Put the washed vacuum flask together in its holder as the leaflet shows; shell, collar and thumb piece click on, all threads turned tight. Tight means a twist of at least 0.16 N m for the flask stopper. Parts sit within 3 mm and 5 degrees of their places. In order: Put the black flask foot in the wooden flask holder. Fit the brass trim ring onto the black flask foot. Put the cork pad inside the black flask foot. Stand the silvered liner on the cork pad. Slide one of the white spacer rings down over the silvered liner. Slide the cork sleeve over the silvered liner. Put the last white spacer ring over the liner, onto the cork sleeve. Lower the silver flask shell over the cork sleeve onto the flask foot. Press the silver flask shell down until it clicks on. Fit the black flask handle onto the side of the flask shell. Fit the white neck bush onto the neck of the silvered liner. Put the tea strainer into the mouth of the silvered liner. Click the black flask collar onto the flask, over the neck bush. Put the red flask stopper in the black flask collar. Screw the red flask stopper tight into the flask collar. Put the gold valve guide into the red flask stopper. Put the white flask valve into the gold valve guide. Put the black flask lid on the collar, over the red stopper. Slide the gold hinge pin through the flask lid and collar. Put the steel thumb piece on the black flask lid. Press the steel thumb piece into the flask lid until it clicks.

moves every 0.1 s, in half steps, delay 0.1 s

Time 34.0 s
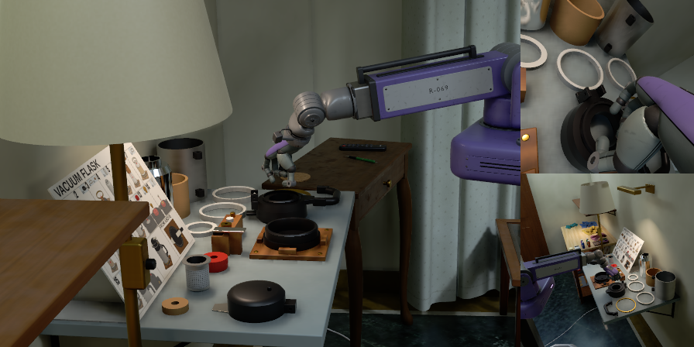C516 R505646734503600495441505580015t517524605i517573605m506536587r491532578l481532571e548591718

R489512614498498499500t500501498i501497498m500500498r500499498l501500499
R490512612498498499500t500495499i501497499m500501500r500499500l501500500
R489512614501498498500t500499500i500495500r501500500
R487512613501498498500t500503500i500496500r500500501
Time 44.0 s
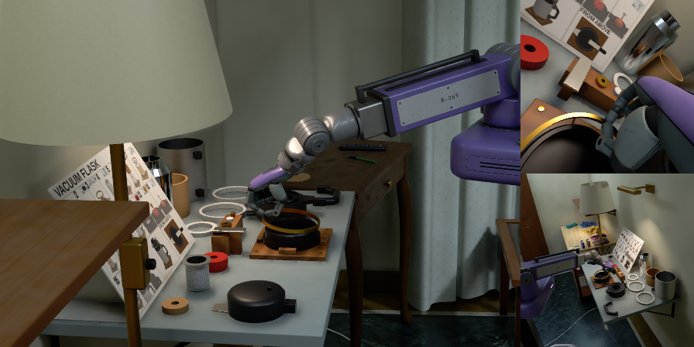C516 R495654695499600500406499533000t518541604i520553602m507532570r492529564l483531556e547599696

R502520501
R502516501
R502510501
hold
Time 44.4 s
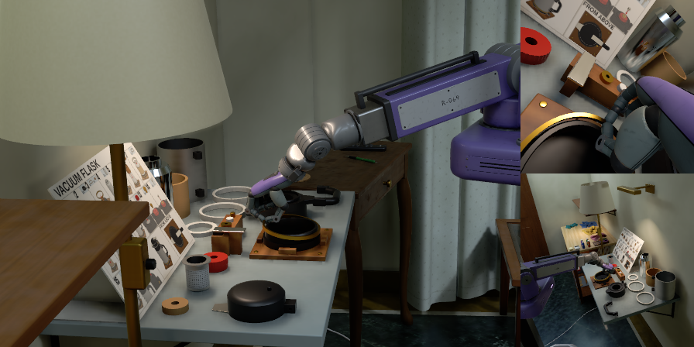C516 R495658694498600500406498533000t518541604i520553602m507532570r492529564l483531556e547602696

hold
Rt502519485i504482483
Rt500507496i501493495
Rt500499500i500501500r500500501
Rr500500501
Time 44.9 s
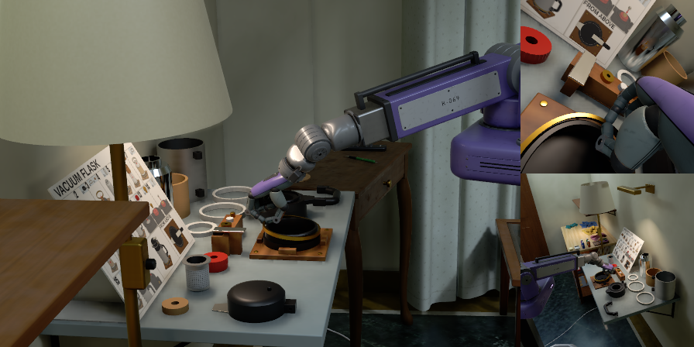C516 R495658694498600500406498533000t518540603i521553602m507532570r492529564l483531556e547603696

Rt500499500i498501500r500500499
Rt500499500i499501500r500500499
Rt500497501i499502500
Rt500492501i499508502m500500504r500500503l500499504
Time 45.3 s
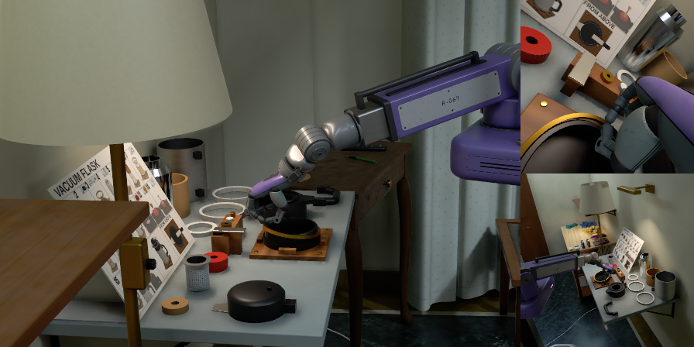C516 R495658694498600500406498533000t518539604i520555603m507532570r492529564l483531557e547602696

Rt500489502i499508502m500501507r499501506l500500504
Rt499489502m500500509l500500509
Rt499492500m499503510l500500505
Rt500500499m499502506r500501503l500501508
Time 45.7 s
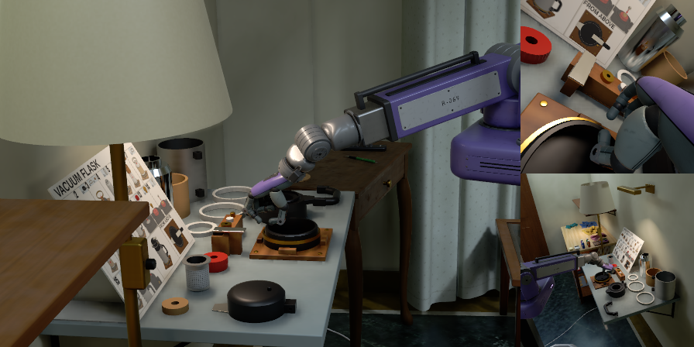C516 R495658694498600500406498533004t518529605i519563605m507533576r492530570l483531561e547602696

R501496503t500505499m500503506r500501503
R501486503t500506499m500501503r500501503l500501506
R502476501m500501503r499501503l500501502
R502472501t500502500m500501503r499500502l500501502
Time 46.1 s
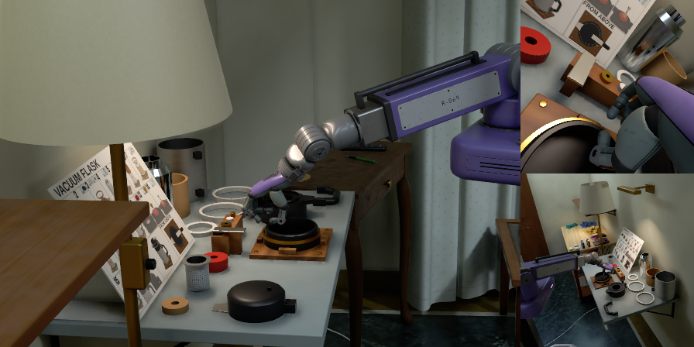C516 R495657695498600500406498533004t517530604i518563605m507535584r492531575l482531568e547602696

R502474501r500500502l500501502
hold
R502494501r500500501
hold
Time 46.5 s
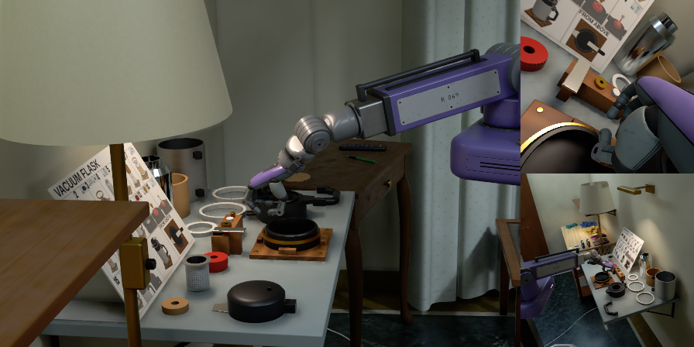C516 R495653695498600500406498533002t517532604i518563605m507536587r491531578l481532570e547598696

hold
Rt500499501i499501502
Rt501493508i499510510m499506511
Rt502480515i499523515m497525529
Rt499467516i502534512m498547535
Rt498468510i504527505m500555524
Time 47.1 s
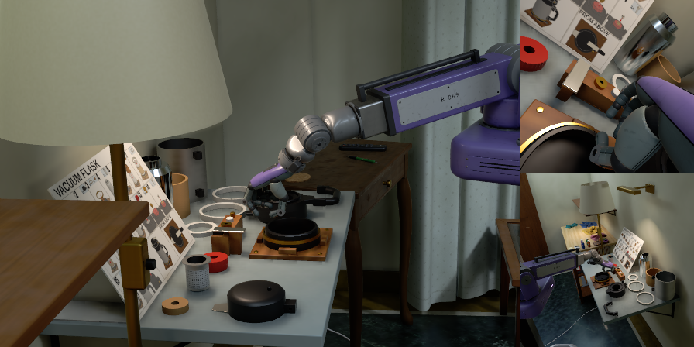C516 R495653695498600500406498533028t519521615i517579618m505549606r491531578l481532570e547598696

Rt499476503i505515500m502546509
Rt500487500i505508498m502528500
Ri503505499
Rt499498500
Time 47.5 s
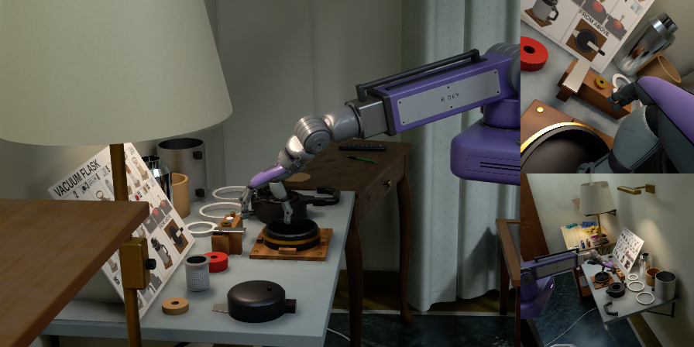C516 R495653695498600500406498533093t517492622i522600620m506601623r491531578l481532570e547598696

Rt498499500m500501500
R499488497500498500500t498505500i500497501m500495500
R495468490501494503500t499508500i500494502m500491500
R481464467501488503500t499511500i500491503m500488501
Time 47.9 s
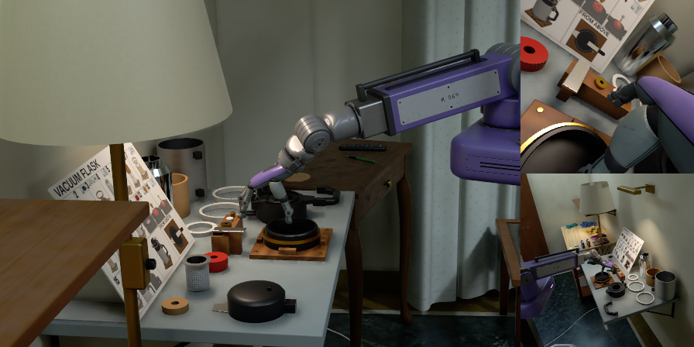C516 R495652694498600500406498533093t516491622i524603619m506604622r491531578l481532570e547598696

R464476434499482502500t500511500i500491503m500488501
R453492411500480500500t500510500i500490502m500494500
R447496400499480502500t500504500i500495501m500496500
R447496400499480502500t500503500i500496501m500496500
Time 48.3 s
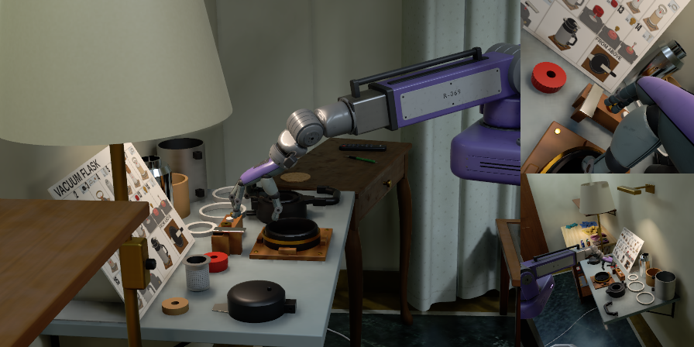C516 R489647683498600501403497523073t515504622i524593622m506591623r491531578l481532570e541594688

R447496400499480502500i500497500
R447496400499480502500t500502500
R447496400499480502500t500503500i500496500m500498499r500500499l501500500
R448498403499480502500t500515499i500491501m500492499r500499496l501499497
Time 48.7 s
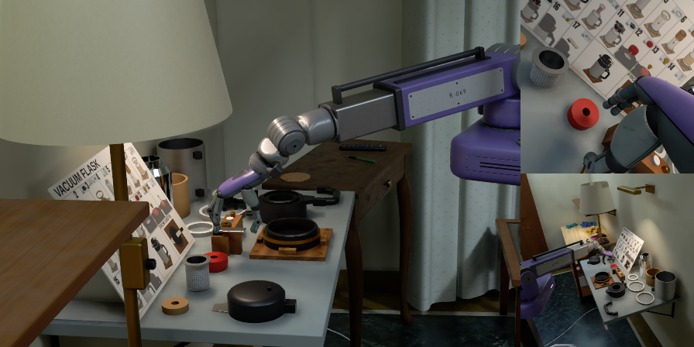C516 R476647659497600501400497507064t515507622i523587623m506587623r491531578l481532570e527594669

R448498403498480503500t499500500i500501500m500501500r500500499l501500500
R446496402498478503500i500503500r500500501
R447496400499478502500l500501502
R448496403499480502500r500500501
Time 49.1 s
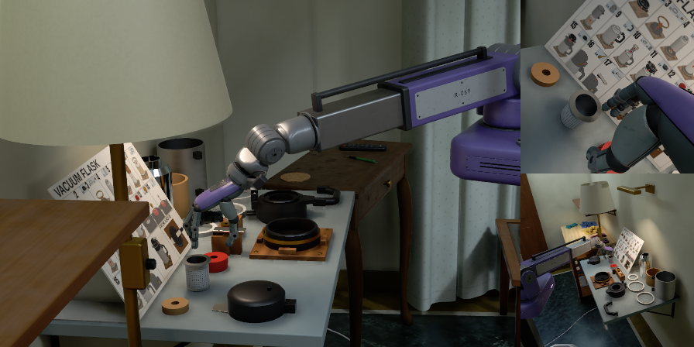C516 R466647641496600500400496494059t515511622i524585623m506586623r491531577l482532569e518595658

R449496401499480502500t500499500
R449500406498480503500
R452508412498480503500
R465524432499482502500
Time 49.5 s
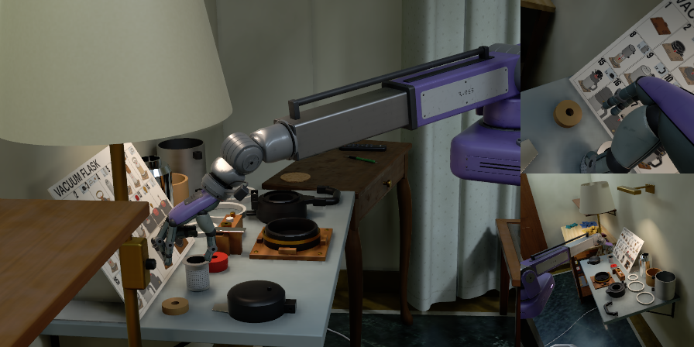C516 R455647621495600500402495480064t515508622i524587623m506587623r491531578l481532570e506595643

R482548465499484502500
R495558490497488501500
R500556500497492501500
R501536503
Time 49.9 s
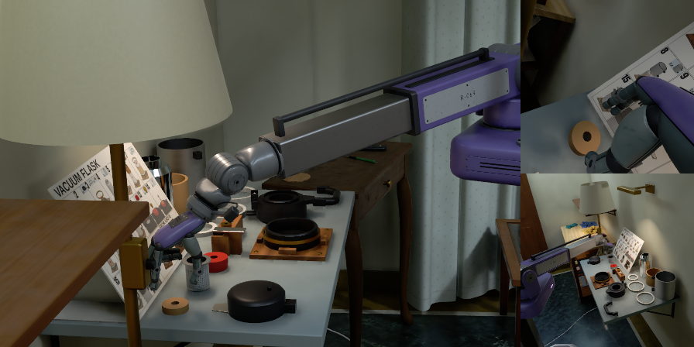C516 R450656611495600499405495469064t515508622i524587623m506587623r491531578l481532570e499603637

R501518503499498502500
hold
R502498501500500500500
hold
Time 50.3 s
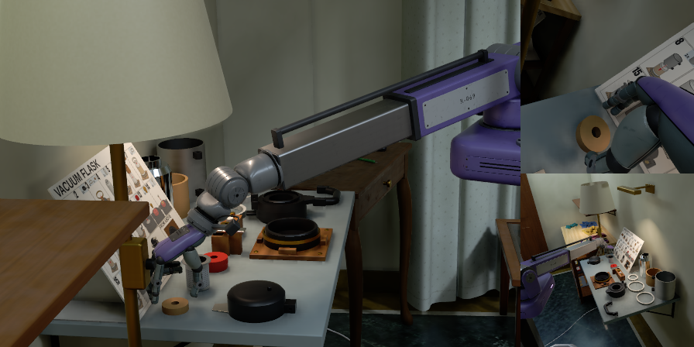C516 R450661611495600498406494467064t515508622i524587623m506587623r491531578l481532570e499608638

R502498501
R501506503
R501514503
R502518501
R502516501
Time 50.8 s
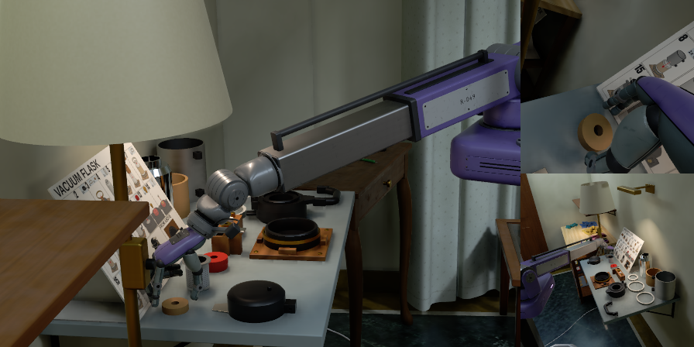C516 R450663611495600498406494467064t515508622i524587623m506587623r491531578l481532570e499609638

R502510501
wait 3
Rt500504500i500497500m500497500
Rt500505500i500496500m500495500
Ri500496500
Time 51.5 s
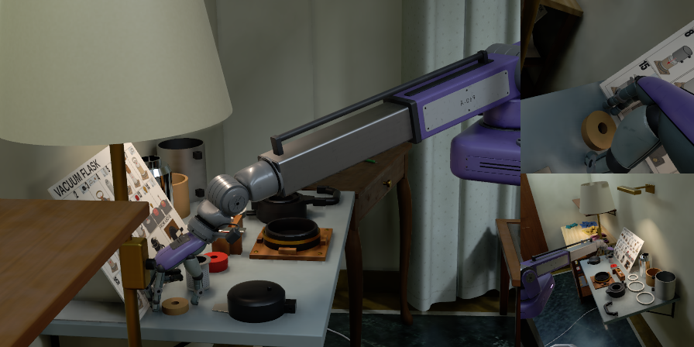C516 R450665611495600498406494467061t515510622i524586623m506586623r491531578l481532570e499611638

Ri500496500m500495500
Ri500496500m500495500
Rt500501500i500496500m500495500
Rt500502500i500496500m500495500
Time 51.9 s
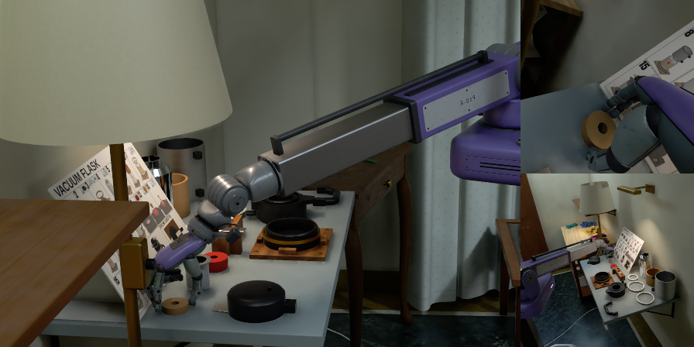C516 R450665611495600498406494467052t515513622i523581623m506580623r491531578l481532570e499611638

Rt500503500i500496500m501494500
Rt500503500i500496500m501494500
Rt500499500i500495500m500499500
Ri500494500
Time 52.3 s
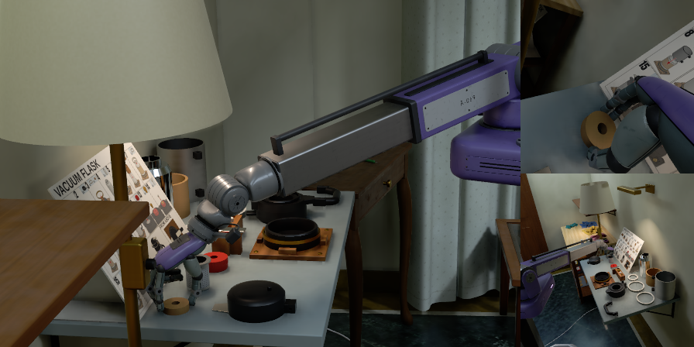C516 R450665611495600498406494467047t515514622i524577623m507576623r491531578l481532570e499611638

Rt500504499i500498500m500497499r500500499
Rt501511498i500498499m500494498r500499497l501500498
Rt501515497i499496499m500492498r500499496l502499496
Ri499494499r500499496
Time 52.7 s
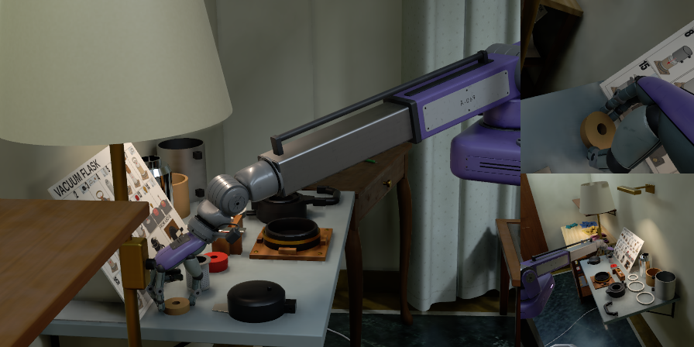C516 R450665611495600498406494467045t515515622i524576623m506574623r491531577l482532569e499611638

Rt501513498i499493499m500492498r500499496l502499496
Rr500499496l501499496
Rr500499496
Rr500499496l501499496
R502494501r500499496l501500496
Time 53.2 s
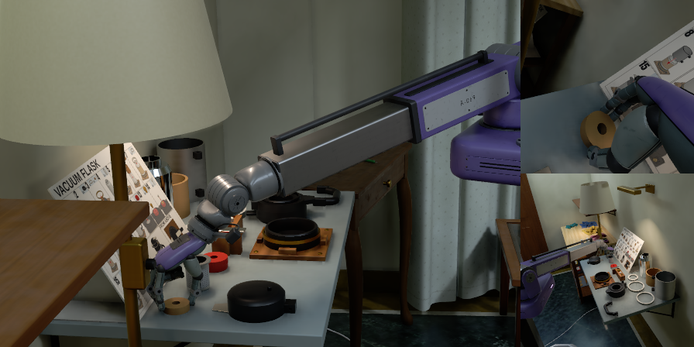C516 R450665611495600498406494467044t515515622i524575623m506574623r492529571l483530562e499611638

R502478501501498498500
R502454501501494498500r500499496l500500497
R504424505500490500500
R509406513499484502500r500500496l500500498
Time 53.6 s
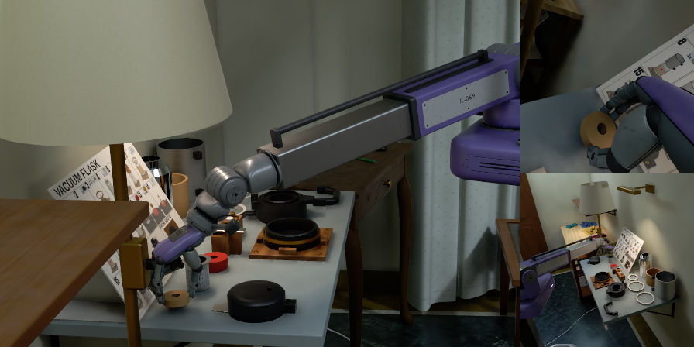C516 R450659611495600499407495465044t515515622i524575623m506574623r492528568l483530559e499607638

R529418537500480500500
R549444564500478500500
R565468584498478499500r500500497
R571488590498480499500
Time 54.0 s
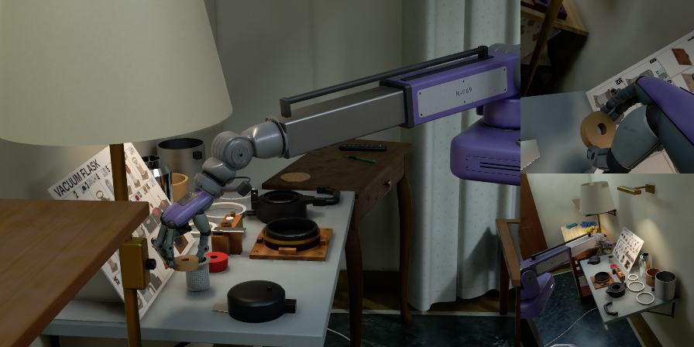C516 R458644623495600498413494450044t515515622i524575623m506574623r492528565l483530557e506593653

R572498591501480498500
R573500594501480498500
R572500596501480498500
R573500594498482499500
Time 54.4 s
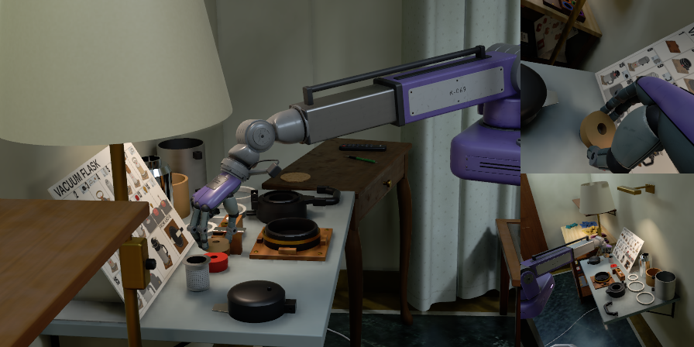C516 R471644639495600497420494440044t515515622i524575623m506574623r492528565l483530556e515592667

R571500593500482500500
R571500593501480498500
R573500594501480498500
R573500594499482497500
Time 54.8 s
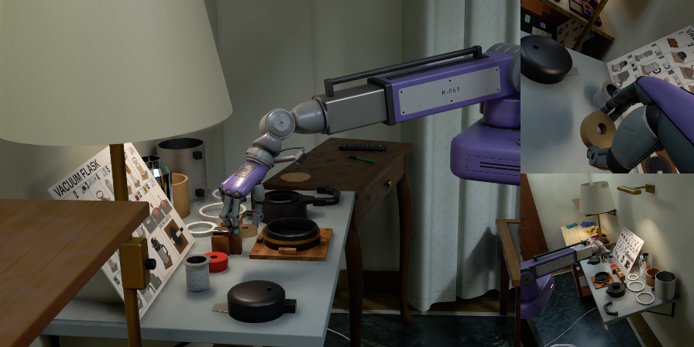C516 R486644657495600496429494430044t515515622i524575623m506574623r492528565l483530556e528592687

R571500593501482498500
R571500593501480498500
R571500593501480498500
R571502590501482498500
